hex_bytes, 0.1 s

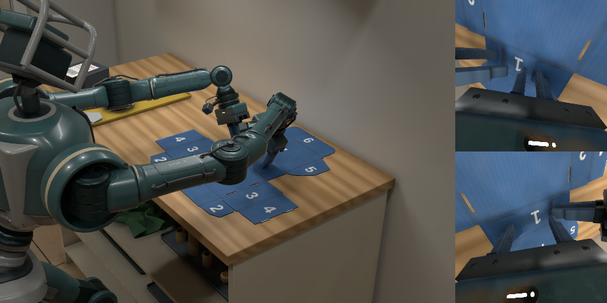R 83 925 1604, -26 89 38, -50 -46 73, 69. L 37 935 1671, 28 88 -38, -49 47 73, 19. Base. Camera 964, 0 50 87, 100 0 0

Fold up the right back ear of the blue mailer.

8008008008008008005DD87579B7468218057FEDC0800800800
